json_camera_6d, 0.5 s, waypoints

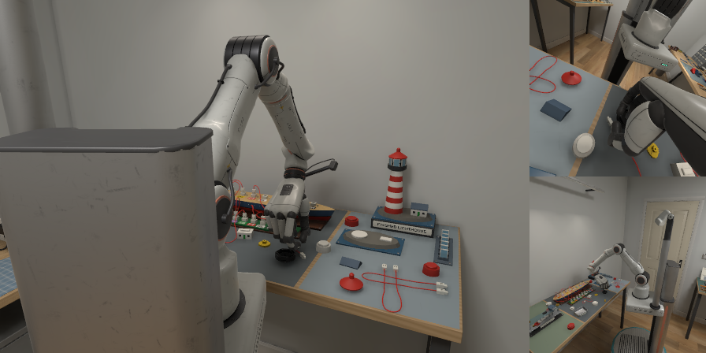R 101 200 1061, 19 96 19, -51 26 -82, 7, tips 24 47 155, 25 87 157, 9 62 106, -14 57 94, -30 56 85. Base. Camera 534, -2 -96 -29
{"arm": {"position": [0.101, 0.200, 1.061], "rotation": [0.839, -0.057, -0.542, -0.510, 0.265, -0.818], "gripper": 0.007, "thumb": [0.024, 0.047, 0.155], "index": [0.025, 0.087, 0.157], "middle": [0.009, 0.062, 0.106], "ring": [-0.014, 0.057, 0.094], "little": [-0.030, 0.056, 0.085]}, "base": [0.000, 0.000, 0.000]}

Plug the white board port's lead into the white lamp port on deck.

{"arm": {"position": [0.110, 0.237, 1.067], "rotation": [0.837, -0.077, -0.542, -0.510, 0.247, -0.824], "gripper": 0.006, "thumb": [0.024, 0.047, 0.154], "index": [0.025, 0.087, 0.157], "middle": [0.009, 0.061, 0.106], "ring": [-0.014, 0.057, 0.093], "little": [-0.030, 0.056, 0.085]}, "base": [0.000, 0.000, 0.000]}
